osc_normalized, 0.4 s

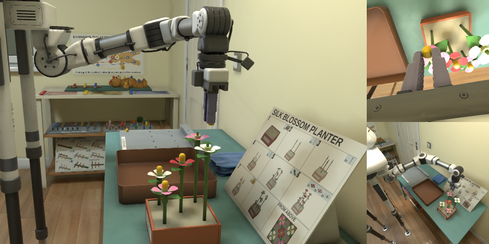R 657 -436 279, 0 1 -100, 4 -100 -1, 13. Base. Camera 434 -1248 466, 19 95 -23, 98 -19 2

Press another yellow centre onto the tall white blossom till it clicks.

[-0.071, -0.464, -0.041, -0.008, 0.003, -0.037, 0.87, 0.000, 0.000, 0.000]
